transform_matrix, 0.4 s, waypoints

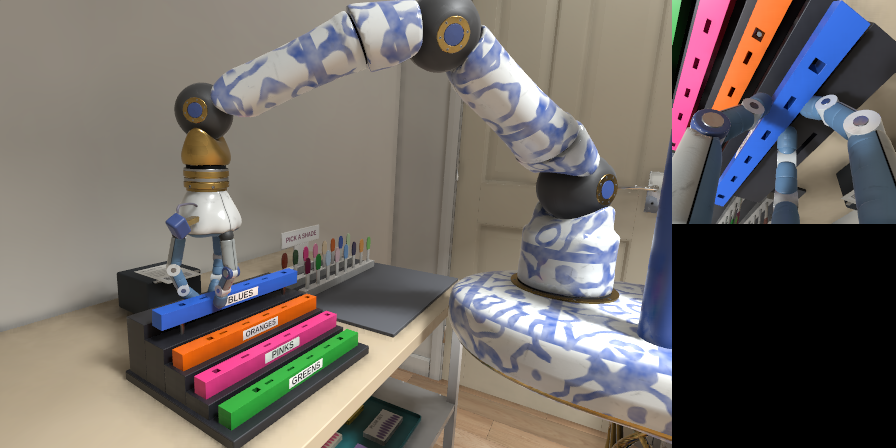R 481 388 119, 1 -1 -100, 100 -3 1, 25, tips 0 -20 151, 17 14 149, -16 13 149. Base. Camera 28 758 325, 53 -83 -18, -84 -55 3
matrix: 0.026 1.000 0.013 0.481 1.000 -0.025 -0.011 0.388 -0.010 0.013 -1.000 0.119; gripper: 0.025; thumb: 0.000 -0.020 0.151; index: 0.017 0.014 0.149; middle: -0.016 0.013 0.149
base: 0.000 0.000 0.000

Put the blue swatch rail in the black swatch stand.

matrix: 0.026 1.000 0.013 0.481 1.000 -0.026 -0.013 0.389 -0.013 0.014 -1.000 0.110; gripper: 0.010; thumb: 0.000 -0.004 0.145; index: 0.014 0.004 0.147; middle: -0.013 0.003 0.146
